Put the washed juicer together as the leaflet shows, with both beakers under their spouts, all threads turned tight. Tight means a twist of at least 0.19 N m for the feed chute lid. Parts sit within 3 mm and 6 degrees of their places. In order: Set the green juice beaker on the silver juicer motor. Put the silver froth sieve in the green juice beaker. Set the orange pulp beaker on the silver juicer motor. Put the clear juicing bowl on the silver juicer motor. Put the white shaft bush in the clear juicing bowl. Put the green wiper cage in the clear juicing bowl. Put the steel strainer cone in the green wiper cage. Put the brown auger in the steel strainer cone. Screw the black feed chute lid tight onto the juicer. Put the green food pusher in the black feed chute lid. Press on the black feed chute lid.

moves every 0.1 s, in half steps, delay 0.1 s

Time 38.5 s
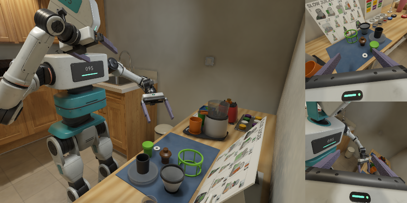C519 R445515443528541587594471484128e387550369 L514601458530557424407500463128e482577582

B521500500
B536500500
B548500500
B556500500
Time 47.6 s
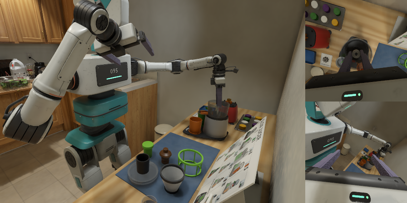C519 R485515418528541587594471484128e426550344 L600589483512599498478501403033e542540538

L499500498
hold
L499508498
L499522498
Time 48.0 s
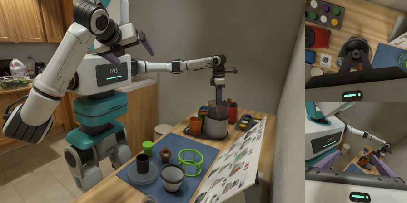C519 R485515418528541587594471484128e426550344 L600590483512599498478500403033e542540538

L500536500
L500546500
L500544500
L500536500
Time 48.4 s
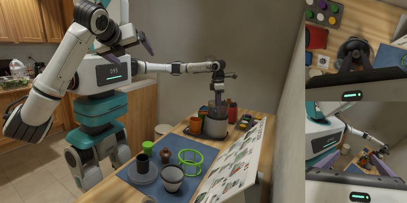C519 R485515418528541587594471484128e426550344 L599598483512599498478500403033e541543539

L500522500
L500510500
hold
hold
L500502500498500501511
